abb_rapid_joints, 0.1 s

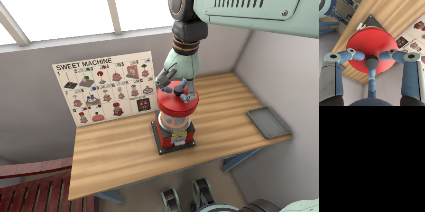R joints -8 -12 105 -2 75 -2, 346 44 292, 1 0 -100, 98 18 1, 38, tips 0 -27 132, 23 13 132, -23 14 132. Torso joints 117. Base. Camera 63 189 619, 59 -17 -79, -28 -96 0
MoveAbsJ [-8.2,-12.2,105.2,-1.7,74.5,-1.8], vmax, fine, tool0;
g_MoveTo 37.7;
Set_thumb [0.0,-27.0,132.4];
Set_index [23.3,13.4,132.4];
Set_middle [-23.0,13.5,132.2];
Set_torso [117.1];
Set_base [0.0,0.0,0.0];

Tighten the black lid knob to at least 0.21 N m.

MoveAbsJ [-8.3,-12.1,105.2,-1.9,74.6,-29.3], vmax, fine, tool0;
g_MoveTo 38.0;
Set_thumb [0.0,-27.2,132.5];
Set_index [23.2,13.9,132.3];
Set_middle [-22.7,13.5,132.3];
Set_base [0.1,0.0,0.0];
